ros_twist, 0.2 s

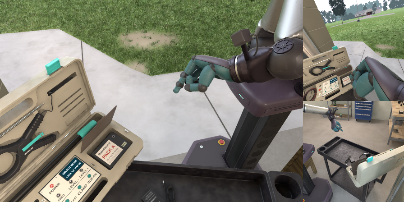R 476 230 1281, 73 5 -68, 6 -100 -1, 0, tips 21 44 81, 18 48 125, 6 43 75, -10 40 66, -22 39 60. Camera 639 614 1667, -17 -67 -72, -97 24 0

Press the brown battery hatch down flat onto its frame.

twist: {linear: {x: 0.207, y: -0.093, z: -0.106}, angular: {x: -0.29, y: 0.20, z: 0.39}}
gripper: {position: 0.000}
thumb: {thumb_x: 0.000, thumb_y: 0.000, thumb_z: 0.000}
index: {index_x: 0.000, index_y: 0.000, index_z: 0.000}
middle: {middle_x: 0.000, middle_y: 0.000, middle_z: 0.000}
ring: {ring_x: 0.000, ring_y: 0.000, ring_z: 0.000}
little: {little_x: 0.000, little_y: 0.000, little_z: 0.000}
